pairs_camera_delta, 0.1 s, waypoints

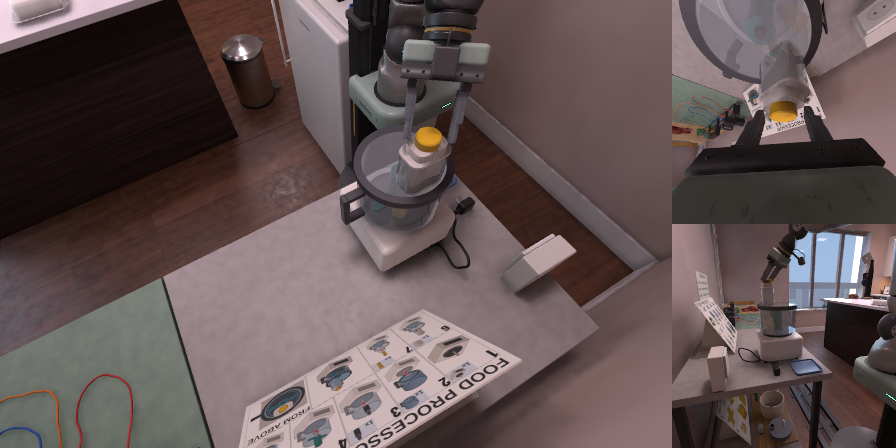R 143 -139 502, -7 91 41, 98 14 -15, 56. Base. Camera 747, -6 -48 -87

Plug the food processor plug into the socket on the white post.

position x=+16 y=-23 z=-4 rotation rx=+0.2 ry=-0.1 rz=+0.6 grip=+4 | base forward=+0 left=+0 turn_left=+0.0
